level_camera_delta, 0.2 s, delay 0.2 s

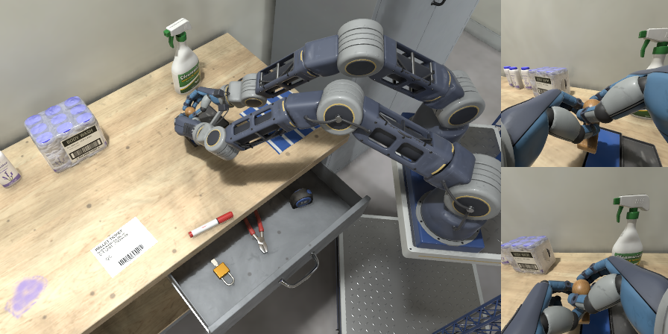R -158 946 810, -69 59 -41, -49 4 87, 22, tips 13 20 104, 17 54 105, 3 56 105, -11 49 102. L -162 974 807, -4 64 77, 99 16 -7, 9, tips 13 -25 105, 21 -46 106, 5 -48 105, -8 -34 53. Camera 1240, 2 84 55, 100 -2 0

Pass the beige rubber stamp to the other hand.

R499500500500500500508t500495500i500505500m500505500r500504500 L501500500500500500491t502479493i497513495m499510495r500500497
